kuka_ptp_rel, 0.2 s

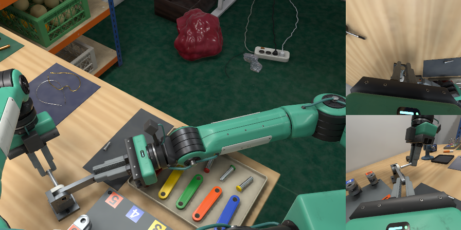R joints 77 -23 -90 78 -114 11 10, 342 501 50, -15 98 -14, 99 15 1, 12. L joints 7 119 -20 96 126 -94 23, 369 621 55, -29 -16 -94, 48 -88 0, 14. Torso joints 409. Camera -81 383 740, 64 -7 -77, -12 -99 0

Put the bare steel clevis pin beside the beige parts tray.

R: PTP_REL {A1 -0.05, A2 0.01, A3 0.04, A4 0.04, A5 -0.09, A6 0.05, A7 0.02}
R: GRIP(8.7)
L: PTP_REL {A1 -0.22, A2 -0.03, A3 0.33, A4 -0.07, A5 0.02, A6 -0.08, A7 0.11}
L: GRIP(9.9)
